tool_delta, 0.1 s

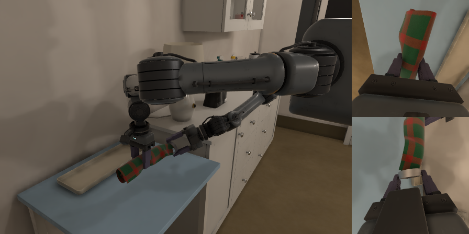R -9 496 912, -90 41 -13, -42 -90 13, 58. L -120 482 766, 0 100 0, -82 0 57, 42. Base. Camera 603, 0 37 93, 100 -1 0

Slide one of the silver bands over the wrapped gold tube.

R511502507492498510494 L500500500500500500495 B500500500
